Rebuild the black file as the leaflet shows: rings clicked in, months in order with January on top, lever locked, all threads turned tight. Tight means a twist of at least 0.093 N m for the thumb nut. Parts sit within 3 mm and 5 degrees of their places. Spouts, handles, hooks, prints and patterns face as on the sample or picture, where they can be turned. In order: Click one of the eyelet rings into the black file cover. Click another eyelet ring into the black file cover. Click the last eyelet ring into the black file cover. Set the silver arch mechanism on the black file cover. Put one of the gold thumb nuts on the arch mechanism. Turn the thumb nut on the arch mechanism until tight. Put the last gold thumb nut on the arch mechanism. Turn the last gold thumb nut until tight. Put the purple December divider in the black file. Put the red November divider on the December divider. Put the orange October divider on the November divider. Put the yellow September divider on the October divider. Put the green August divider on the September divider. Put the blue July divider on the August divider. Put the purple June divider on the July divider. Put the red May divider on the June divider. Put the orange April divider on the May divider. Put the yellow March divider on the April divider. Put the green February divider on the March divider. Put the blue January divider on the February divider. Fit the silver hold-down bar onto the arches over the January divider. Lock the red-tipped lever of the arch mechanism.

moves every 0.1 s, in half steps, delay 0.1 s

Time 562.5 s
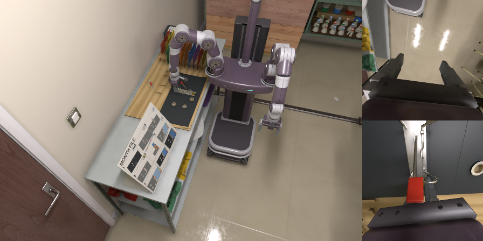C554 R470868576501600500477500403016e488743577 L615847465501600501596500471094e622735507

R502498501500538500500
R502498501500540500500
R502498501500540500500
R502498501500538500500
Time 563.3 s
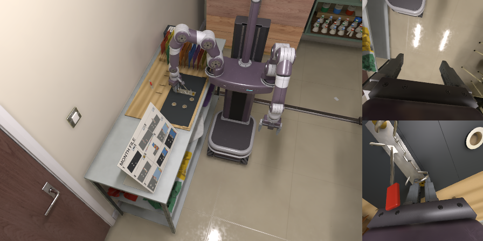C554 R470868576501600499436500423016e488743577 L615847465501600501596500471094e622735507

hold
hold
R502498501500504500510
R502498501500504500507
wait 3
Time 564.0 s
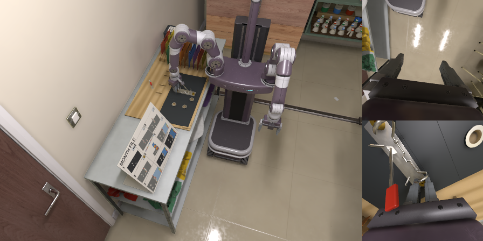C554 R470868576501600500435500424016e488743577 L615847465501600501596500471094e622735507

hold
hold
hold
R502490501500496500500
R502476501500490500500
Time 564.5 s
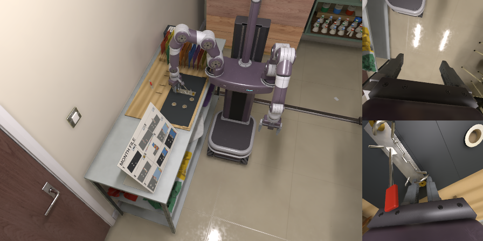C554 R470868576501600500434500425023e488743577 L615847465501600501596500471094e622735507

R502452501500486500500
R502424501498484501500
R509418519498486499500
R520432549
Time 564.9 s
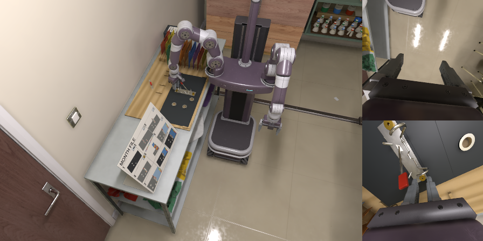C554 R470861576501600500440500420023e495736577 L614847465501600501596500471094e622735507

R522456562
R518476553
R512490532
R506498514
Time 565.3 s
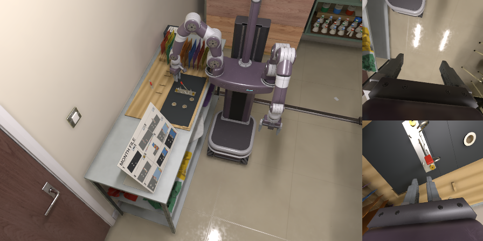C554 R473849585500600499443499418023e505729583 L615847465501600501596500471094e622735507

hold
hold
R502498501
R499498502501500502500
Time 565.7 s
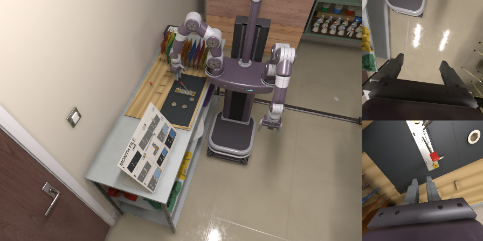C554 R474848588501600499443500418023e505729584 L615847465501600501596500471094e622735507

R489498501502496507500
R471500498506490516500
R448498494509482527500
R424490481510474540500
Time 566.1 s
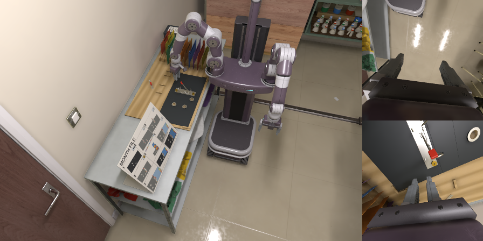C554 R471848588495600501446498416023e505729583 L615847465501600501596500471094e622735507

R406480464507466550500
R395466436502458561500
R394448402494452567500
R407430366485446570500
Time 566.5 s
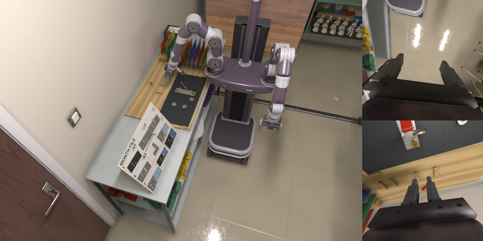C554 R453845581462592501470488405023e506729579 L615847465501600501596500471094e622735507

R432414336474440570500
R466398316463436566500
R507388311454434560500
R544384321448434552500
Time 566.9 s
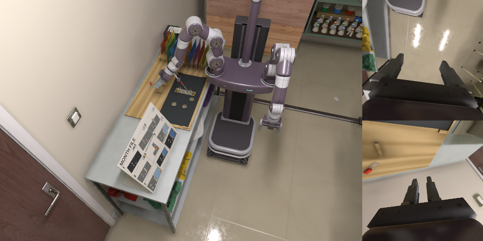C554 R438828548430562465520470407023e507729573 L615847465501600501596500471094e622735507

R573386342447436541500
R590396371450442532500
R591410403456450523500
R581426433462458516500
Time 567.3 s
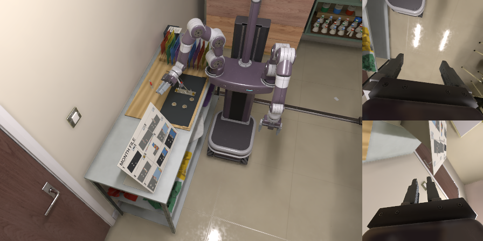C554 R450805515442521421566455440023e509730569 L615847465501600501596500471094e622735507

R562448457472468511500
R537470479484482506500
R514486494493492502500
hold
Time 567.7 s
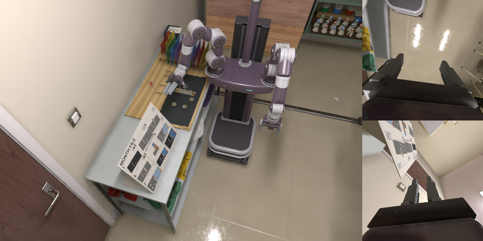C554 R463794504460500408580451465023e510730567 L615847465501600501596500471094e622735507

hold
R501498502
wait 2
R501498504
hold
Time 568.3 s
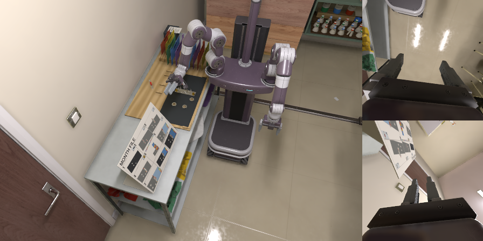C554 R464794504461499408581451467023e510730567 L615847465501600501596500471094e622735507

hold
hold
B496501496
B484504486
B469508473
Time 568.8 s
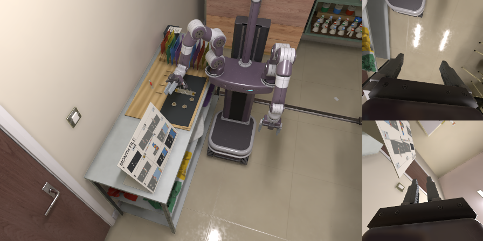C554 R463794504461499408581451467023e510730568 L615847465501600501596500471094e622735507

B455511462
R509492512 B447514455
B445515452
B449514455
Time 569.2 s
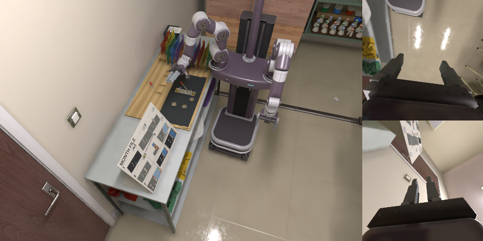C554 R466794534452499412577451458023e519730591 L612847478501600501592500461094e624734520

B457511463
B470508474
B485504486
B491500489
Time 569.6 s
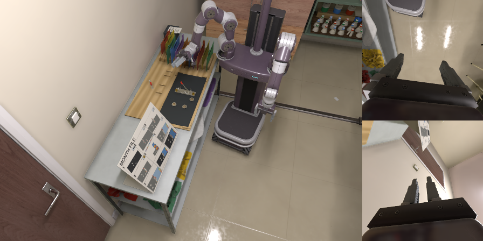C554 R473793564443499418572451450023e531730614 L612847493500600500587500451094e627735531

B485496479
B472495462
B460494446
B451494437
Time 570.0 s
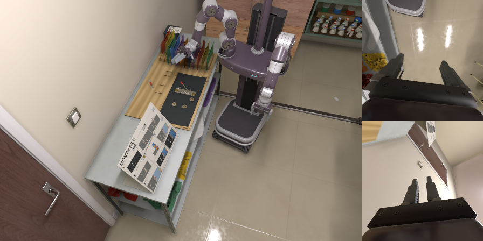C554 R472795576437500422568451445023e534730626 L606848497501600502584500445094e625735537

B449493433
B451493436
B458494444
B468496457
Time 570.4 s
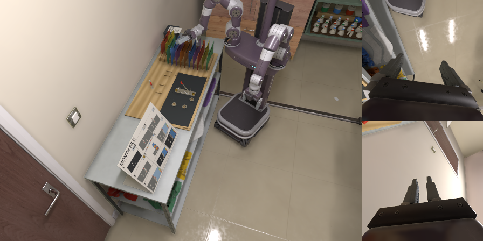C554 R478794625424499435557451434023e548730659 L595847521501600500572500431094e620735555

B481497473
hold
hold
hold
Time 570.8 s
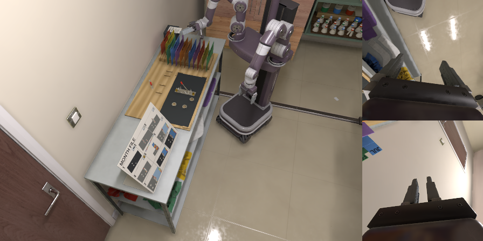C554 R484793646418499442551451429023e556730673 L591847532501600500565500424094e619735563

hold
hold
hold
hold
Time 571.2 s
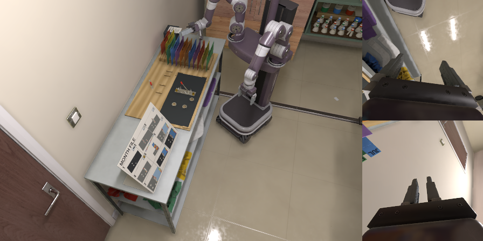C554 R483794644418499442551451429023e556730673 L590848531501600501566500425094e619735563

hold
R498502515504496501500
R497504532511492503500
R494510558520486503500
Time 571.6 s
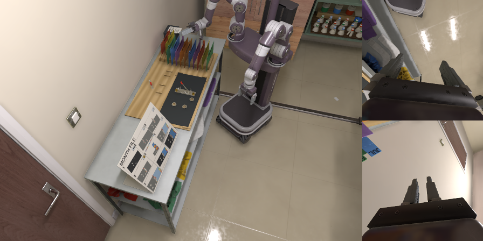C554 R483794644419499442551451429023e555731674 L590847531501600501566500425094e619735563

R492516579526482503497
R496524593528478504500
R500532594528476504500
R506542592526474505500
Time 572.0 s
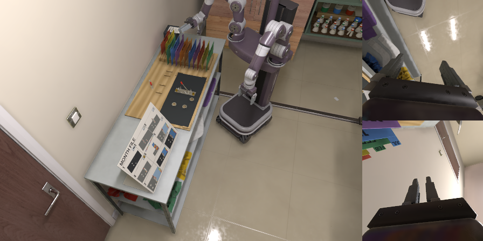C554 R482798660427508432562466430020e553733684 L590847531501600501566500425094e619735563

R509552589524472505500
R512560584523472508500
R514568577523472508500
R514578569523472508500
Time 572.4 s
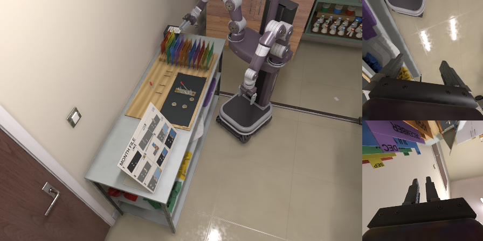C554 R483808679442518421577481439020e548742700 L590847531501600501566500425094e619735563

R514584563522470510500
R513592552520472511500
R511598543519474509500
R505600524517478508500
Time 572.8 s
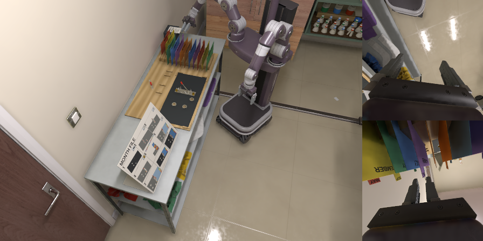C554 R486826693458527413589495455020e541757713 L590847531501600501566500425094e619735563

R502596508512482507500
R498574494507488504500
R497548488505496503500
R499520490
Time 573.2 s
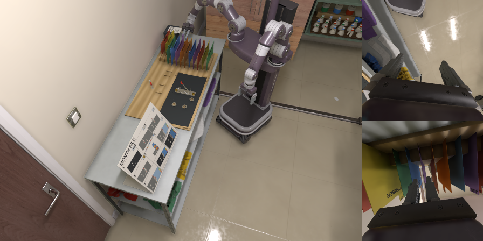C554 R487846697469533411595502468020e536773718 L590847531501600500566500425094e619735563

hold
R502498499
hold
R501498498
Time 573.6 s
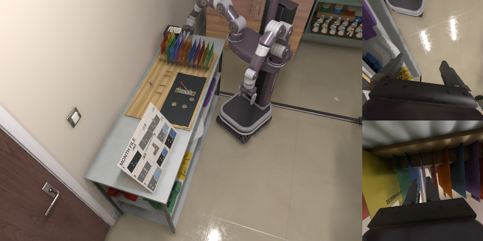C554 R486849695469534411595503468020e535775718 L590847531501600500566500425094e619735563

R499500488500498500500
R498502478499498498500
R495506470
R495506468498500499500
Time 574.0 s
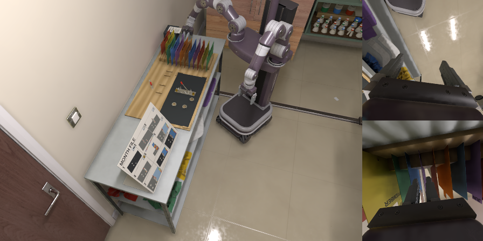C554 R486849693470534411595503469020e534775716 L590847531501600500566500425094e619735563

R494506473
R496506480
R499502488
hold
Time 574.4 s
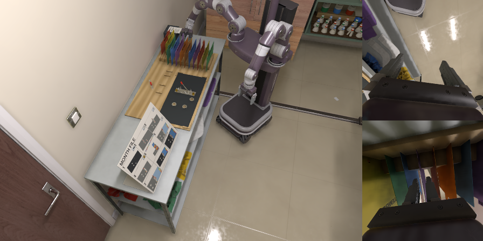C554 R484851688470534411595502469020e532775714 L590847531501600500566500425094e619735563

hold
R502498499500500500480
hold
hold
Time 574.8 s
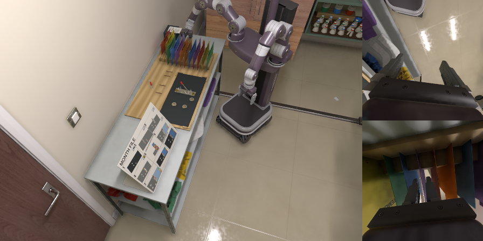C554 R484851687470534411595502469011e532775714 L590847531501600500566500425094e619735563

hold
hold
hold
R502480499
R502462499
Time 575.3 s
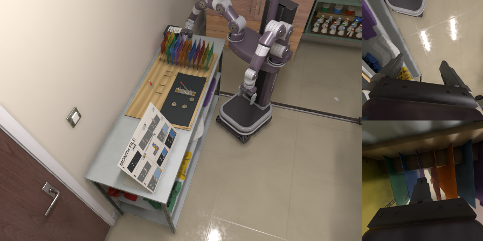C554 R484851687470534411595502469001e532775714 L590847531501600500566500425094e619735563

R502436499
R501416498
R493402490496504499500
R481396478488508495500
